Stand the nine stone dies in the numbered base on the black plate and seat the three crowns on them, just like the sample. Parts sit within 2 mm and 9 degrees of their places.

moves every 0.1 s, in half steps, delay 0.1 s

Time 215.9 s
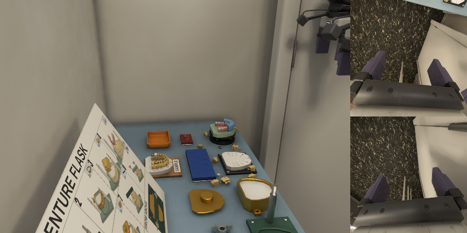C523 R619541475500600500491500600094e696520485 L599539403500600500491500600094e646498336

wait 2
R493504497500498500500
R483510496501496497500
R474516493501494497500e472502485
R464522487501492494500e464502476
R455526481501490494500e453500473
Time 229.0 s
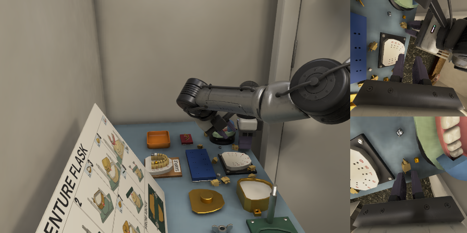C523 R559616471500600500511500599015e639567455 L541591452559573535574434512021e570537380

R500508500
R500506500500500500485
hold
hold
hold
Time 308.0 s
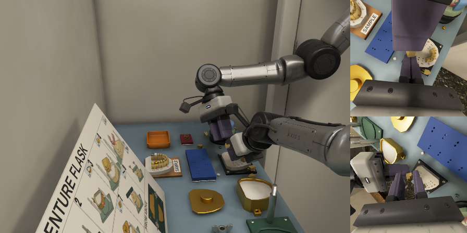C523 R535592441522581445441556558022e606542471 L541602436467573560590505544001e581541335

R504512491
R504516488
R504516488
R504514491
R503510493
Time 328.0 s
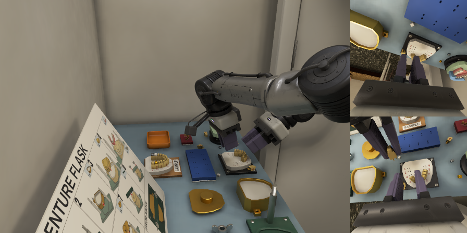C523 R556600447425565491492505600028e671561466 L540596438528596502472506596014e569531370

R575472594506538468500 L524554523496488543500
R566476579505526478500 L529566520498492527500
R550480558503516489500 L525556513500496512500
R524488530 L510532505
R506496510 L503512501
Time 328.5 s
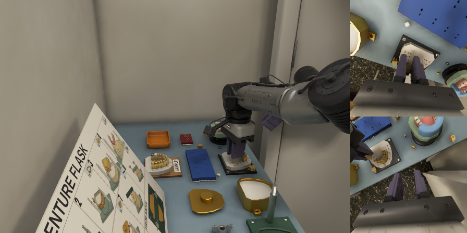C523 R574593469443582512521500598028e682559464 L545608442500600500464500593013e575536370

hold
hold
hold
hold
L497502499497500499500
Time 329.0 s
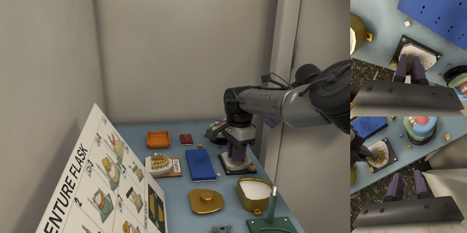C523 R575593470444582513522500597028e683559465 L546609443500600501463499593013e576537371

L496504498
L497506499
L499508498
L500508500
L500504500
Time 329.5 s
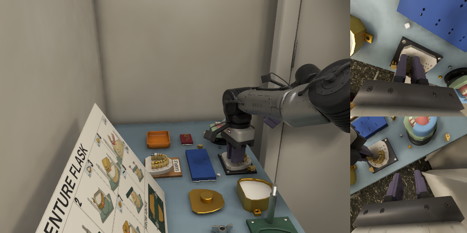C523 R575593470444582513522500598028e683559465 L545610442500600499463501593013e576536372

L500502500
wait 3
L500498500
L502498499
L503498501
L503500501499500498500
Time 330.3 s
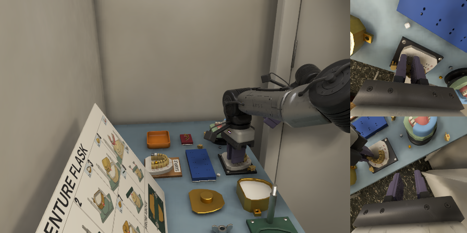C523 R575593470444582513522500598028e683559465 L545611442500600499463501593013e576537372

L504500502
L501502502
L500504500
L500508500
L500510500
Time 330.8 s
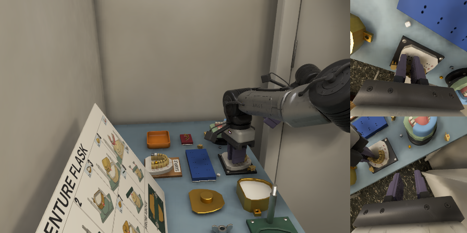C523 R575593470444582513522500598028e683559465 L546611442501600499463501593013e576537373

L500510500
L500510500
L500508500
hold
hold
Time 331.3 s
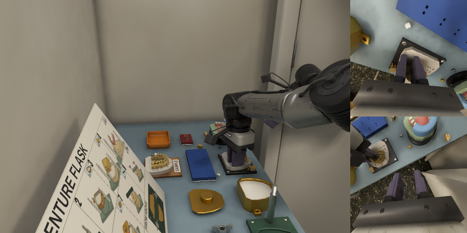C523 R575593470444582513522500598028e683559465 L546613442501600499463501593013e577537374

L500500500
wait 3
L500500500500500500510
L500500500500500500506
hold
hold
R500500500500500500494 L500494500
L500482500
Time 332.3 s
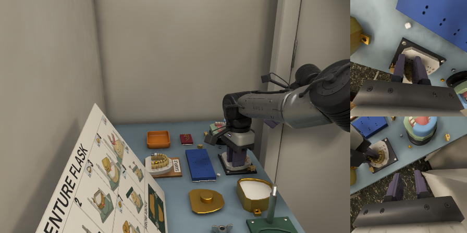C523 R575593470444582513522500598028e683559465 L546613442501600499463501593019e577537374

L502466499500510500508
L507452496502532499500
L514450492502554499500
L520464487500572500500
L524480485500584500500e475482471
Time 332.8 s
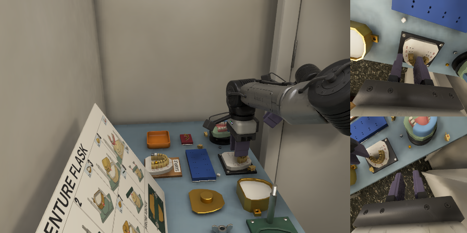C523 R575593470444582513522500598022e683559465 L548603441500600500491500600027e574536368

L524490485500588500500e475480475
L522494486500590500500e477482479
L523500488502588499500e482484483
R500500500 L525504487502588499500e483484485
L525508487500588500500e484484489
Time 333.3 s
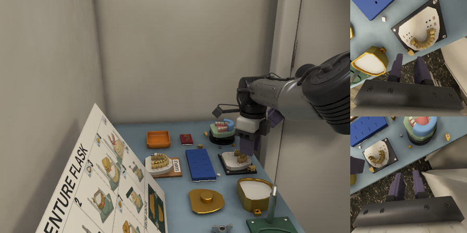C523 R575593470444582513522500598022e683559465 L554601438500600500566500575027e568531361

L520518487500580500500
L515532490500558500500
L508538495500536500500
L506524499
hold
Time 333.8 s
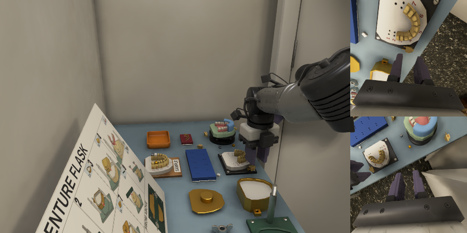C523 R575593470444582513522500598022e683559465 L558607435500600500595500530027e566530360

L500498500500500500500
hold
L498504501
L497514499
L499520498499498498500
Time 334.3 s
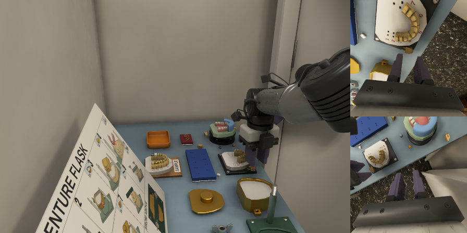C523 R575593470444582513522500598022e683559465 L558609435500600500596500529027e567530360

L499522498
L500520500
L500518500
L500512500
L500508500
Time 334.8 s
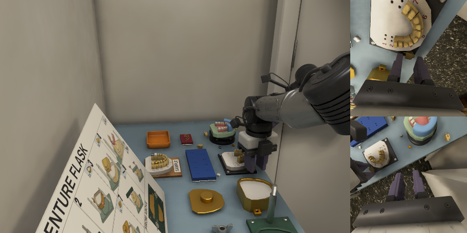C523 R575593470444582513522500598022e683559465 L558614435501600500596499529027e569532362

L500504500500500500485
L500502500
hold
hold
hold
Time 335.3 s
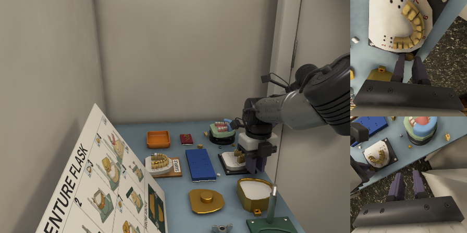C523 R575593470444582513522500598022e683559465 L558615435501600500596499529018e569532363

hold
L500494500
L500478500
L500462493501510502490
L501456476500534500500
L504470462500548500500
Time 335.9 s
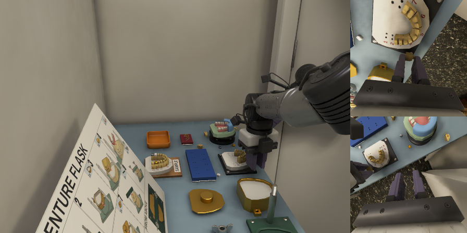C523 R575593470444582513522500598022e683559465 L558610435500600500596500527018e567531360

L504508465500544500500e487484475
L504534476500532500500
L502526492
L502508499500504500500
hold
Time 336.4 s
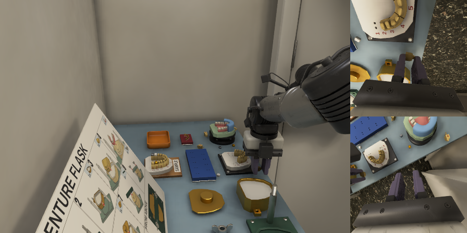C523 R575593470444582513522500598022e683559465 L559611428500600500600500495018e565528355

hold
L500510500
L502520499
L502524499
L500520500
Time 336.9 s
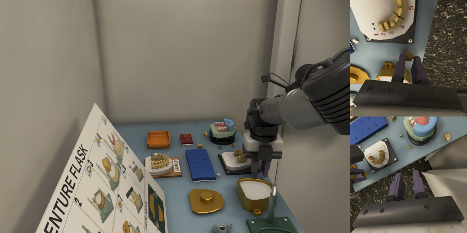C523 R575593470444582513522500598022e683559465 L559613427500600500600500495018e566529355

L500514500
L500508500500500500510
hold
hold
hold
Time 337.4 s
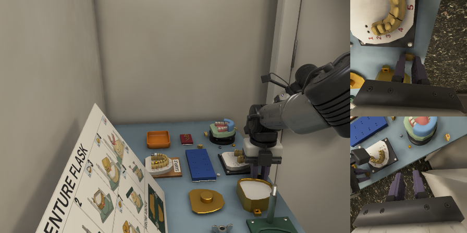C523 R575593470444582513522500598022e683559465 L559616427500600500600500495018e567530356

hold
hold
L499498498
L500486500
L500470500
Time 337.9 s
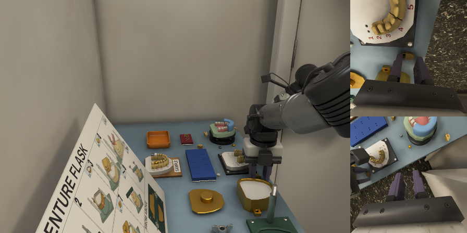C523 R575593470444582513522500598022e683559465 L559616427500600500600500495028e567530356

L498456501
L498452501
L500468500
L500488500
hold
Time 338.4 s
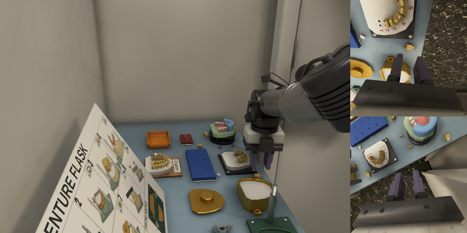C523 R575593470444582513522500598022e683559465 L559607427500600500600500495028e564527353

hold
hold
hold
R468506480500500493506 L508490471500500500494
R436512458499498487500 L517480440
R417516427497494476500 L518472411e489480415
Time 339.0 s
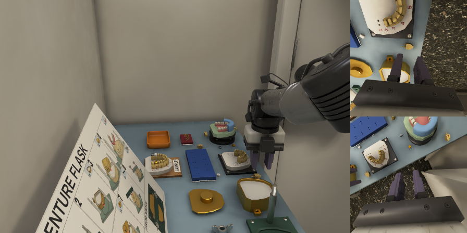C523 R573594469445583513522499598022e680559464 L560606426500600500600500495028e563526351

R425522410496490463500 L521470405e492474408
R448528401494488449500 L527470408
R470534391491484444500e381484464 L526470413499500498500
R503542392491484447500e411484482 L521476428
R529546407492486453500e442488498 L513482449
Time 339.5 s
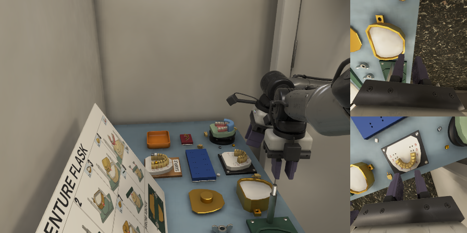C523 R557601445478597505512498599028e649559453 L567598402500600500600500495022e563520327

R540548440494492471500e478496502 L510492475
R534544472497498488500
R521530492498500497500
hold
hold
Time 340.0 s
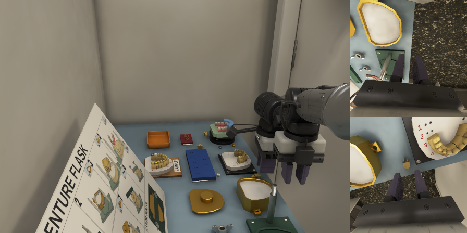C523 R564611431501600501505499600028e643558452 L569596395500600500600500495022e564518320

hold
R501500502500500500491
hold
hold
hold
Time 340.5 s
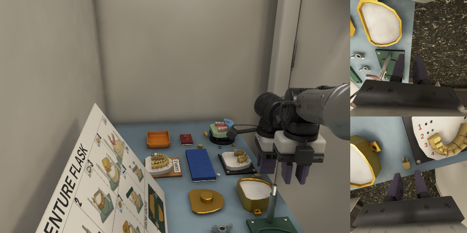C523 R564611431500600500505500600028e643558452 L569596395500600500600500495022e564518320

hold
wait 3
R500502500
R500508500
R500510500500498500500
R498512501
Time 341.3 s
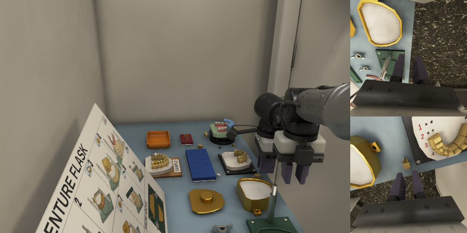C523 R564612431500600500505500600019e643558452 L569596395500600500600500495022e564518320

R498512501
R500512500
R500510500
R500510500
R500510500
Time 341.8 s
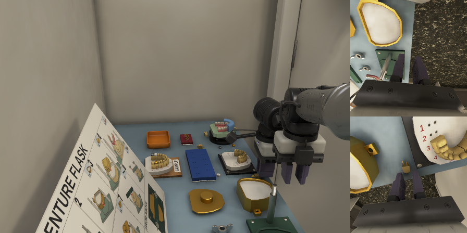C523 R564615431501600500504500600019e642558452 L569596395500600500600500495022e564518320

R500512500
R500512500
R500500500
hold
hold
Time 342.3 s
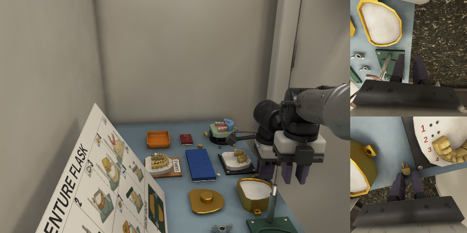C523 R564617431500600500504499600019e642558452 L569596395500600500600500495022e564518320

hold
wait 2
R500494500
R500486500
R500476500
R502472499
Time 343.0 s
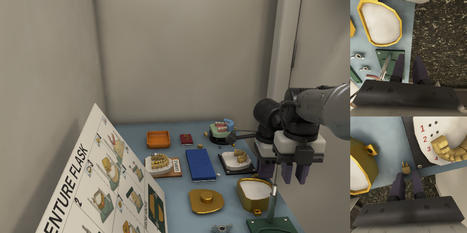C523 R564615431500600500504500600019e642558452 L569596395500600500600500495022e564518320

R501480497
hold
hold
hold
R463478502499490517495
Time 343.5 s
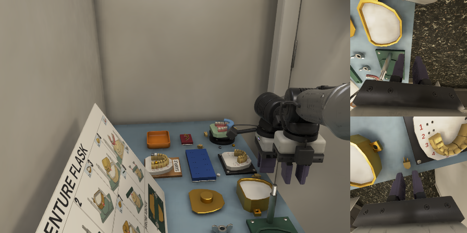C523 R564611431500600500504500600019e643558452 L569596395500600500600500495022e564518320

R432464500498480532500
R434486501498480532500
R458520500499484522500
R484524501500492512500
hold
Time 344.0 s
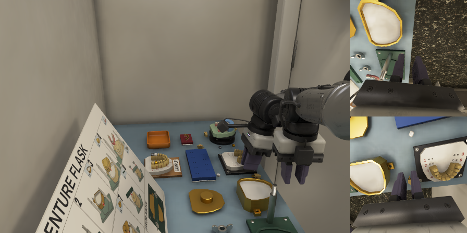C523 R552610430480598498490500600014e639557455 L569596395500600500600500495022e564518320

hold
hold
hold
hold
R501510502502502477500
R503516501503504456500e429476492
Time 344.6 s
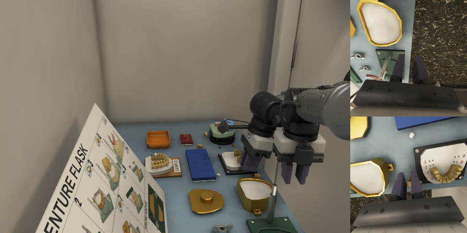C523 R552610431479598498490500600014e639557455 L569596395500600500600500495022e564518320

R497516499502504466500e438480503
R498514501e471490511
R506512501e494498509
hold
hold
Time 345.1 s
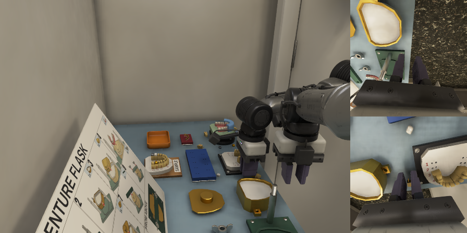C523 R552614431500600500493500600014e629554456 L569596395500600500600500495022e564518320

hold
hold
R503504501
R500510500
R500512500
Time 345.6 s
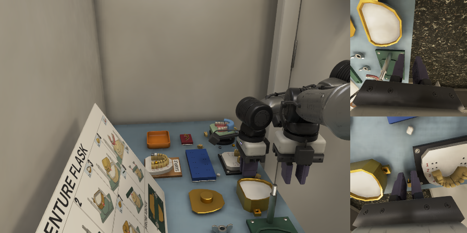C523 R552615431500600500493500600014e629554456 L569596395500600500600500495022e564518320

R500512500
R500512500
R500510500
R499508498
hold
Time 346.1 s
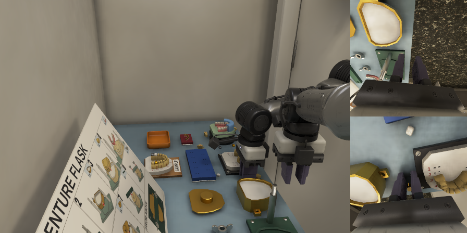C523 R552618431500600500493500600014e628554456 L569596395500600500600500495022e564518320

R500502500
hold
hold
hold
R500500500500500500487
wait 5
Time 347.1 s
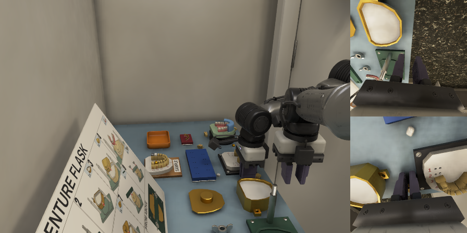C523 R552618431500600500493500600008e628554456 L569596395500600500600500495022e564518320

R500498500
R500486500
R500470500499502498500
R496456500487512494500
R490450499475524487500 L498498504501498502500
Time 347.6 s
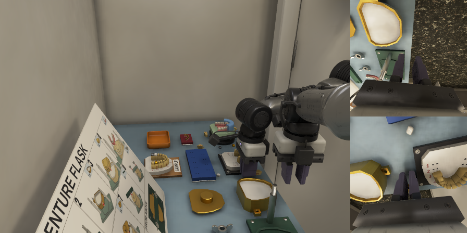C523 R552614430501600498494502600008e628554456 L569596395500600500600500495022e564518320

R486454500465536482500e479492511 L487488532506492510500
R483464499462542477500e471490514 L477476557513486520500
R482472504460542470500 L472472572520478532500
R481474500458540467500 L470472568526470538500
R480474498462540465500 L472472560533468541500
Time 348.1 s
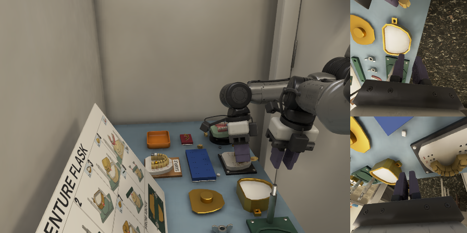C523 R548604431515592463531531590008e623552457 L564591407482598509598517509022e564520324

R477472500465536463500e451474516 L474474556535468542500
R473468505469530465500e447470524 L474476556539470539500
R470468512476524470500 L473476555540472538500
R480478505486514481500 L471480551542474537500
L471486549543476535500
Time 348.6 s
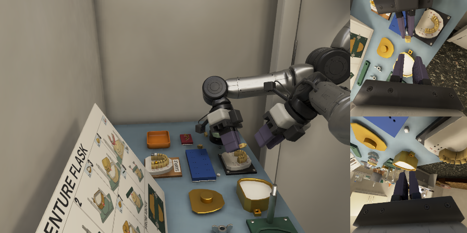C523 R541596432525571435565538566008e610544459 L556584422444578529580541544022e570530329

L469498541532484525500e523528521
L468512532521492515500e509516522
L476510518510496508500
L492504505
hold
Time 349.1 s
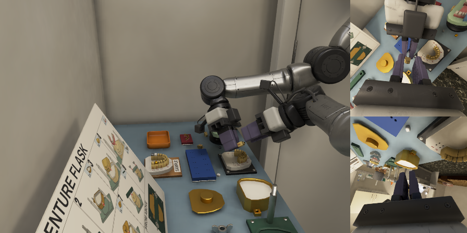C523 R541596432526571434566537566008e608544460 L549585430429561537567541561022e575537334

hold
L492508503506500501500
L483514506510498501500
L482516509507498500500
L483512511
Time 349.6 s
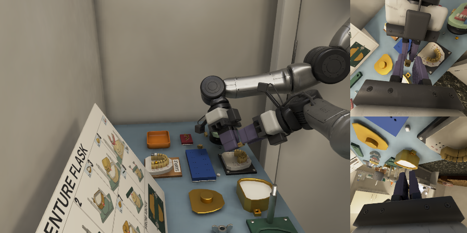C523 R541596431526571434566537566008e608543460 L547587431429559539567539564022e576537334

L486510508
L490506504
L494504501
L497502502500500500487
hold
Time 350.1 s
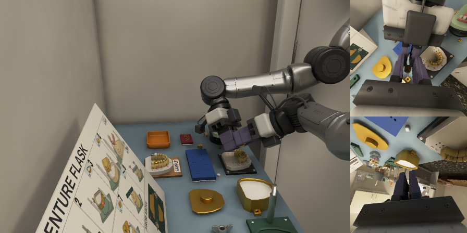C523 R541596431526571434566537566008e608543460 L544589432429558539566539564022e576538336

hold
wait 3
R500500500500500500510
R500500500500500500509
hold
hold
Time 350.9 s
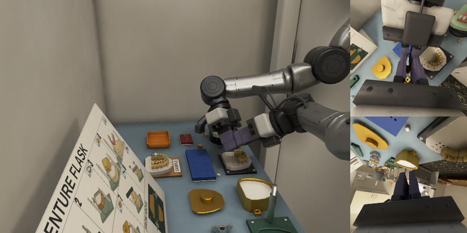C523 R541596431526571434566537566008e608543460 L544589433429558539567539564013e576538336

hold
hold
R500500504501502502500
R501500525507502512500
R505502546518504524500 L503500501501498497500
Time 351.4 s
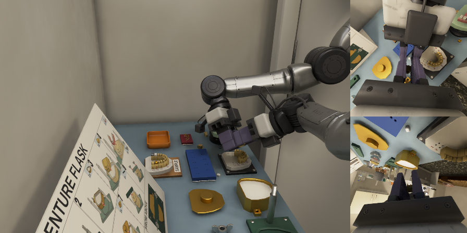C523 R541596432525571434566537565017e609544460 L544589433429558539566539564013e576538336

R524504558529504536500 L504498500506488482500
R544506552536504543500 L508500502511478465500
R560508547539504547500 L503506505513468452500e498500515
R563508548541504547500 L495514510513462445500
R565506551543502546500 L486518516510456444500
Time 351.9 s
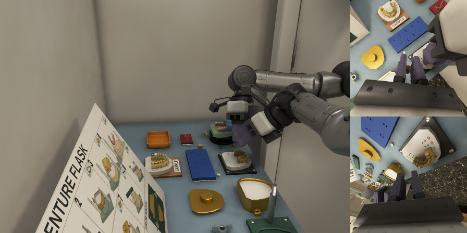C523 R551597446492591458554539575017e632556463 L544589433440574532561516578013e576538338

R571504553545502545500 L488522515507452446500
R581506554547504541500 L491522515505450447500e501506554
R587506556548504539500 L491524515502448450500e499502559
R590502562544502536500 L489524516496446453500
R593500562538502531500 L490528518493444455500
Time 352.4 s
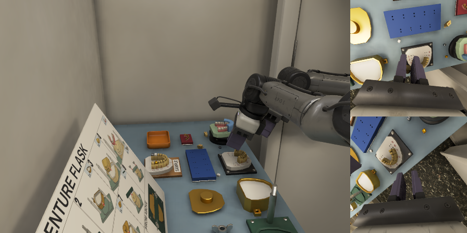C523 R571598461455589498543524587017e669561469 L541596437471595516520490597013e577540350

R581502551526502519500 L494536518487444456500
R560504536515502509500 L498544515486446462500
R530502521 L506548513490464476500
L514548508495486492500
R500502500500500500500 L513532501499498498500
